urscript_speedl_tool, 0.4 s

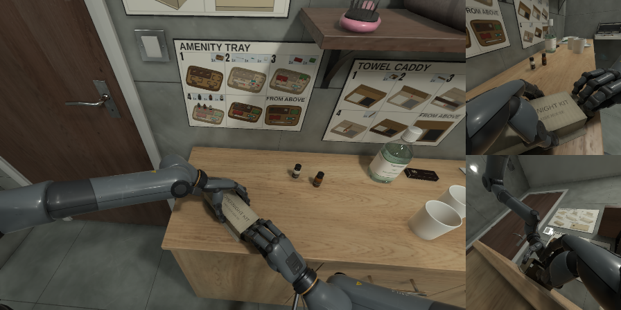R 59 560 232, -59 46 66, -29 -89 36, 13, tips 17 40 123, 26 75 125, 6 64 124, -15 76 121. L 3 557 321, 33 85 -41, -77 0 -64, 71, tips 17 -4 124, 28 -91 125, 6 -92 124, -17 -93 121. Base. Camera 1387, 0 71 71, 100 0 0

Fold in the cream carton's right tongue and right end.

speedl(in_tool([0.000, 0.013, 0.010, 0.00, 0.00, 0.00]), a=5) # right
rq_move(217) # right
set_thumb([-0.002, 0.000, 0.000]) # right
set_index([0.000, 0.000, 0.000]) # right
set_middle([0.000, -0.006, 0.000]) # right
set_ring([0.000, 0.000, 0.000]) # right
speedl(in_tool([0.000, 0.000, 0.000, 0.00, 0.00, 0.00]), a=5) # left
rq_move(106) # left
set_thumb([0.000, 0.000, 0.000]) # left
set_index([0.000, 0.000, 0.000]) # left
set_middle([0.000, 0.000, 0.000]) # left
set_ring([0.000, 0.000, 0.000]) # left
set_base([0.000, 0.000, 0.000])
